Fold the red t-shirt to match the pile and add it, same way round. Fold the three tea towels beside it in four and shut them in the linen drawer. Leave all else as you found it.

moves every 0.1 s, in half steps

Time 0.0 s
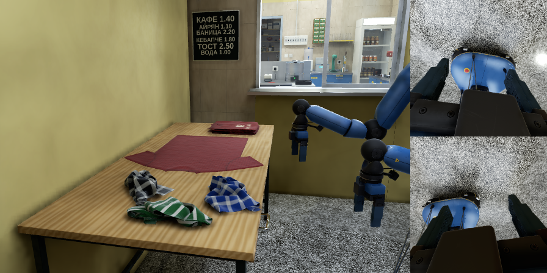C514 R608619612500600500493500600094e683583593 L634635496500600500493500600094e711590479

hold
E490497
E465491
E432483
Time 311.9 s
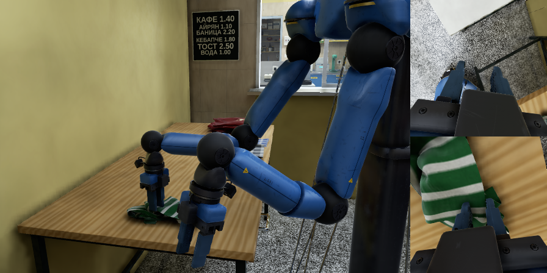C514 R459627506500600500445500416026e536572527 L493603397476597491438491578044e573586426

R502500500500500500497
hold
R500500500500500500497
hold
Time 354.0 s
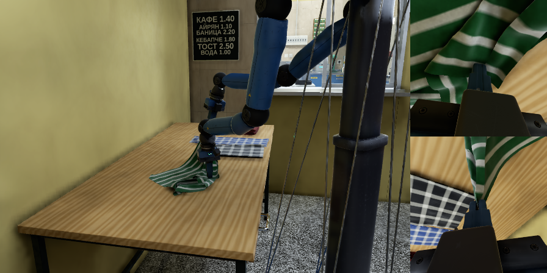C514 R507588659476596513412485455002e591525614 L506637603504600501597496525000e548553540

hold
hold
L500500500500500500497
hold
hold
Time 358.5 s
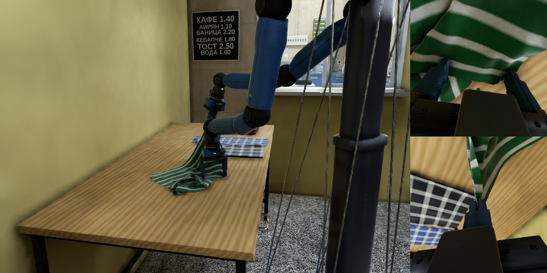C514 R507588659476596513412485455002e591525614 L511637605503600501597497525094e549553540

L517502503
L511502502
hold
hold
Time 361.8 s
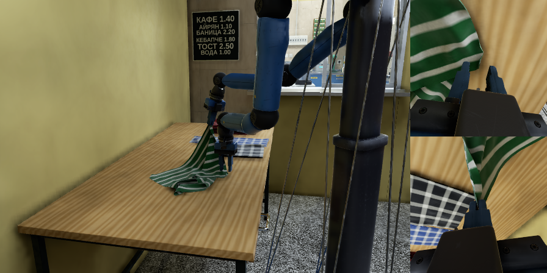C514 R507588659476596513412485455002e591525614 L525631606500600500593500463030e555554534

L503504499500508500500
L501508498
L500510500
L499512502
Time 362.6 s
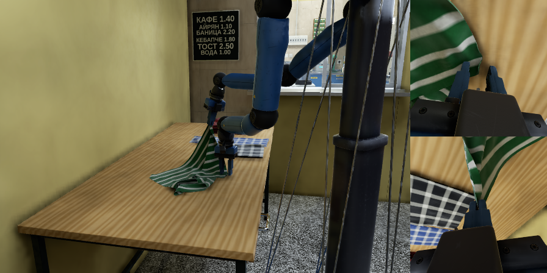C514 R507588659476596513412485455002e591525614 L525636606500600500592500460030e554554535

L500512500
L500506500
L500502500
hold
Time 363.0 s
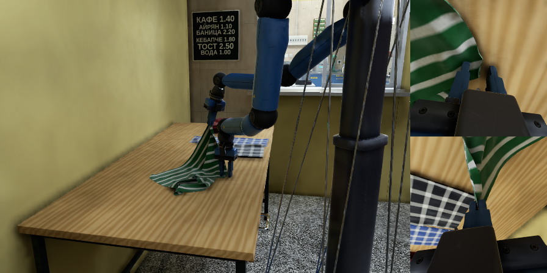C514 R507588659476596513412485455002e591525614 L525638606500600500592500460030e554554536

hold
L500500500500500500493
hold
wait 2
L500498500500500500493
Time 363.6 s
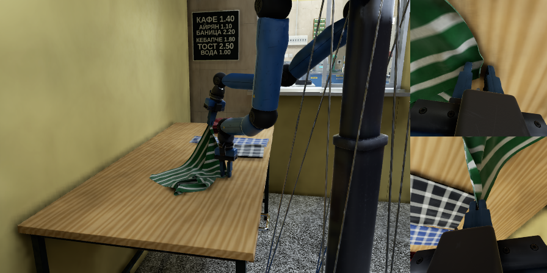C514 R507588659476596513412485455002e591525614 L525638606500600500592500460017e554554536

hold
L501500498500500500494
hold
L500500500500500500497
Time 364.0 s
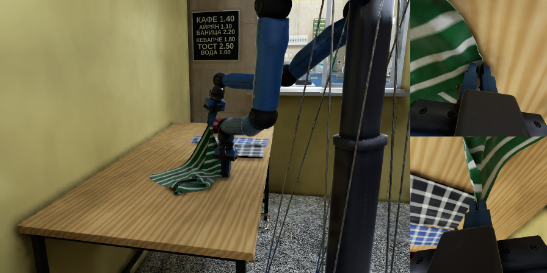C514 R507588659476596513412485455002e591525614 L525638606500600500592500460004e554554536

hold
L500498500500500500497
hold
hold
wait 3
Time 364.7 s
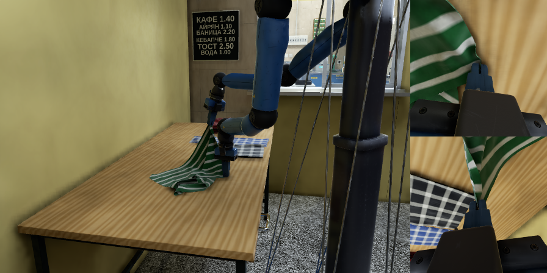C514 R507588659476596513412485455002e591525614 L525638606500600500592500460002e554554536

R500498500500504500500 L499496497
R500498500497508501500 L498488496
R501496498496512502500 L495476492
R501492498495518501500 L490468489
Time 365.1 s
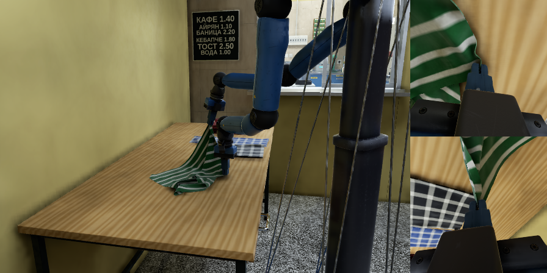C514 R507588659476596513409483462002e591525614 L524634605500600500592500460002e554554534

R501490498495522501500 L485460486
R502488501495522501500 L483454485
R502486501493520503500 L480452483502504501500
R502484501495520504500 L478448482502508504500
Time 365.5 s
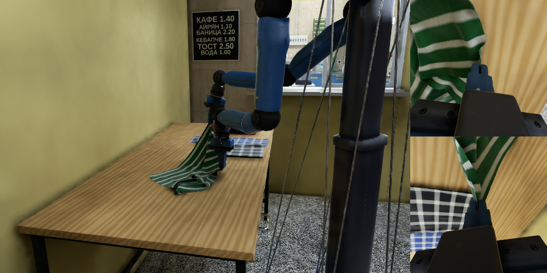C514 R508585660477596512404480479002e591525614 L519624601500600501591501458002e556554531

R504482500495520504500 L475442480502510504500
R504480500497518505500 L470438480502510504500
R505476503498518503500 L466436479504512505500
R505474503498518503500 L461432479504512505500
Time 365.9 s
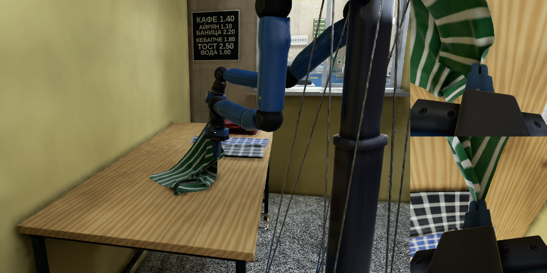C514 R509580660475596514403476493002e593526613 L513610597497600504587505451002e557555527

R505472503495518504500 L460432481504512505500
R506474501495520504500 L461434483504512505500
R508472498496524507500 L457434486504516509500
R510470495494526510500 L453432488503518514500
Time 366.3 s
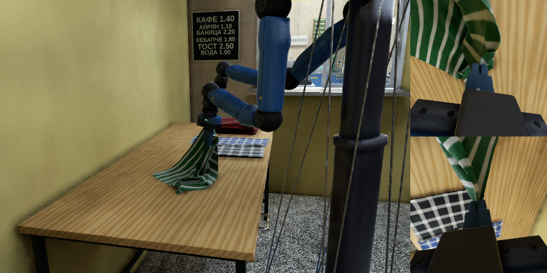C514 R510574660473595515405472510002e595528613 L503595593492599509580512442002e557555527

R514468488493528512500 L452432490503520514500
R518466485494528510500 L447432491502522515500
R520466482494528510500 L444432492504522516500
R522464478491530511500 L443432494504522516500
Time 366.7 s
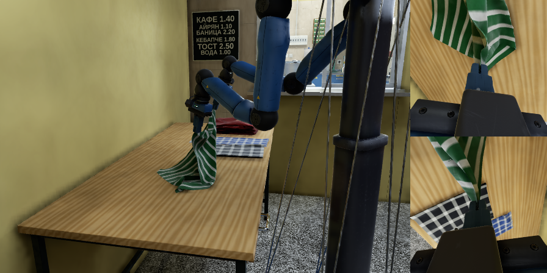C514 R514566656468593516412464532002e599533610 L491579591482597514568522430002e554554531

R524462475491530511500 L442432495504520516500
R524462475493528512500 L443434498504520516500
R523464474494528510500 L448436501504522516500
R522462471493528512500 L450436505504522516500
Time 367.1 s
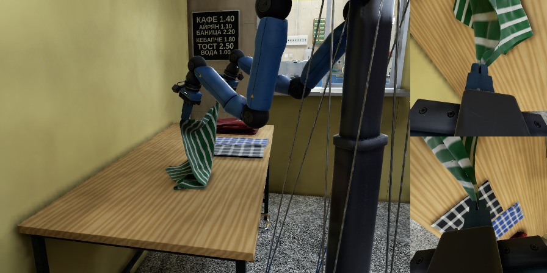C514 R519558650464591519425459552002e604538606 L479565591473594521552532421002e547553536

R520462470490528513500 L453438509504520516500
R519464469487526513500 L457440509501520517500
R518462466486524515500 L460442513499520518500
R517462464487524518500 L460442516499518518500
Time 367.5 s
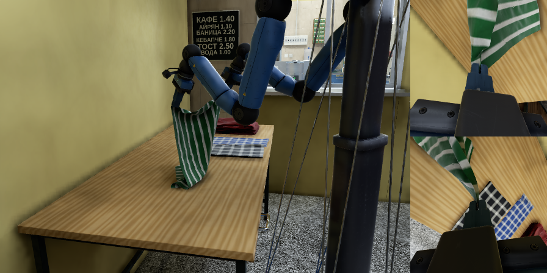C514 R524549643457588518442457570002e608541603 L469552594465590526535538414002e539551541

R516462458487526518500 L462444517499518518500
R516462454485524517500 L464446518499518518500
R514460453485524517500 L466446517499518518500
R513462452485524517500 L468446518500518519500
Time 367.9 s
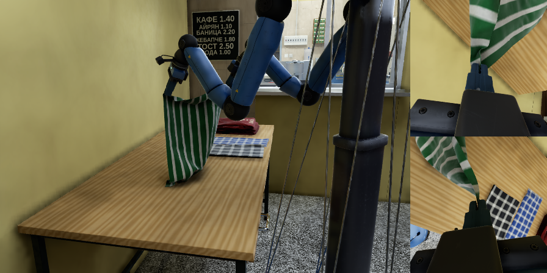C514 R527541633449584518463459583002e612544599 L461540598457585530517541410002e531548546

R510462452485526517500 L471448520501518517500
R510460452485524517500 L474450520500520516500
R507460453485522517500 L480450518497518517500
R506462455481522516500 L484452518498518515500
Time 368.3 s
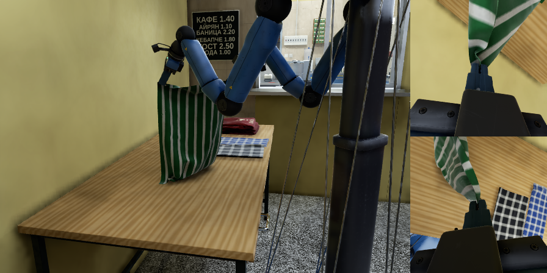C514 R529532623441579519484466593002e613546595 L456529602452580536499541409002e525545551

R506462455478520517500 L488452521496518514500
R505460456477518514500 L488454523496518514500
R504460455477518514500 L489456526496518514500
R502460454476518516500 L491456527496518514500
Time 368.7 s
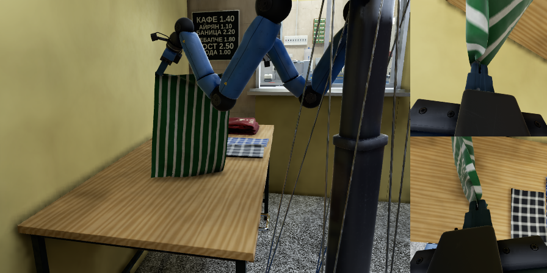C514 R530524613435574515501481598002e612546592 L453519608449576540482537409002e520541556

R501460452476516516500 L494458529496516514500
R500460453476516516500 L496460530497516512500
R499460455476518516500 L500460531496516511500
R498464457477516514500 L501464529496516511500
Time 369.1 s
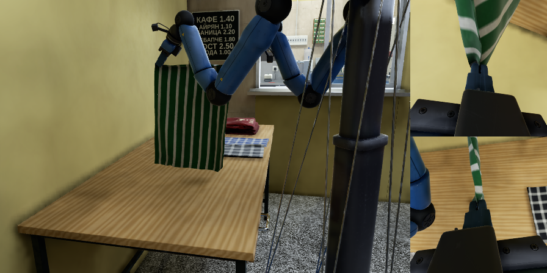C514 R530515603428568511516500599002e611545589 L453510614447572544468532411002e516536561

R498474468485512510500 L501474522497512510500
R500482481491508507500 L501484514499508506500
R499492490 L501492505
R499498497497500501500
